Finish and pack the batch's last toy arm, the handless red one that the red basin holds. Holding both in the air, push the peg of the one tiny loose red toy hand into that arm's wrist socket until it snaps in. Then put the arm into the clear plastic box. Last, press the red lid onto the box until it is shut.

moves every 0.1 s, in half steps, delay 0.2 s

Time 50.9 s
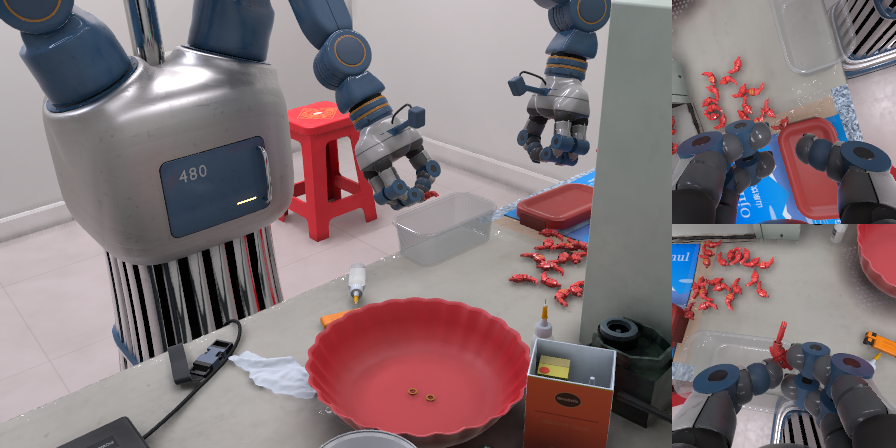C526 R520603482546580462426510433000t500488608i516511612m485508610e463498536 L572600504472590466462523590018t500521608i515480609m485481609e528501530

R460486454497488471500e512498449 L443468442457532528500
R460492454501488473500e515494416 L440476441458530527500
R460496454504486473500e514500397 L433484438462528525500
R460496454506486472500e512514399 L427494436465526523500
R458496454506486472500e511530407 L425500437465524523500
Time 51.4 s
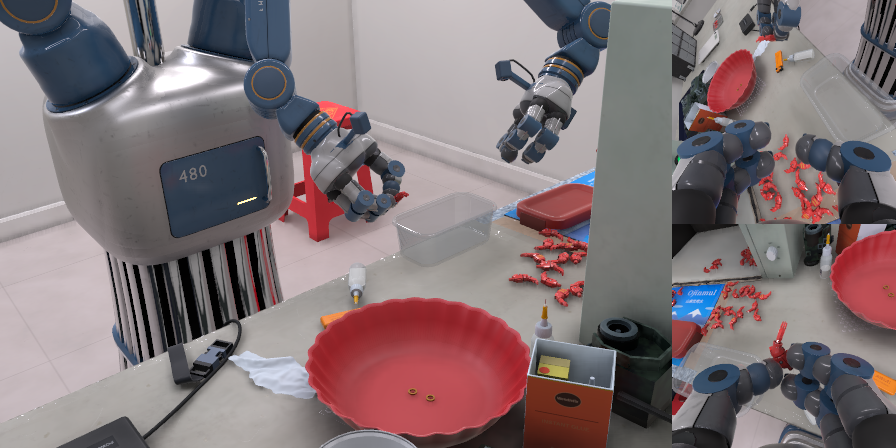C526 R508600469570564467439528425000t500488608i516511612m485508610e465498528 L556592487439560448479551583018t500521608i515480609m485481609e533508535

R461498459505486475500e509538422 L424504435467524522500
R469498463505488478500 L424506435467524522500
R474498472503490483500 L421506434465524520500
R481498479502492489500 L421506434465524520500
R489498490502496492500 L426506441472520519500
